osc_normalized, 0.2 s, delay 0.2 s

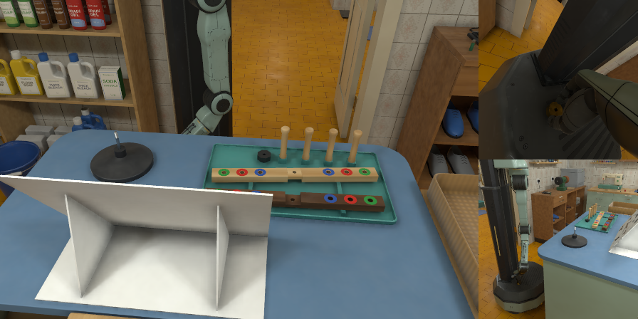R 28 -140 292, 0 0 -100, -67 74 0, 19, tips 20 30 148, 20 82 150, 8 52 79, -13 49 71. Camera 1379 -249 1480, -76 21 -61, 27 96 0

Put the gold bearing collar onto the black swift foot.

[0.002, 0.004, 0.045, 0.000, 0.000, 0.000, 0.94, 0.000, 0.000, 0.000, 0.000, 0.000, 0.000, 0.000, 0.000, 0.000, 0.000, 0.012, -0.003]
